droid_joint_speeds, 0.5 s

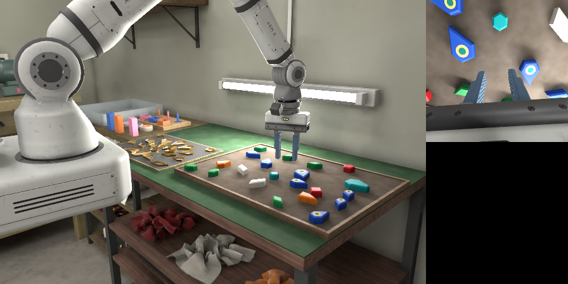R joints 7 48 97 0 35 -37, 621 -69 53, 0 0 -100, -51 86 0, 36. Torso joints 508. Base. Camera -53 -733 355, 53 81 -27, 83 -55 -3

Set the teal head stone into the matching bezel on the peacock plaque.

[0.05, -0.07, 0.17, 0.00, -0.10, -0.04, 0.67, 0.000, 0.000, 0.000, 0.000]
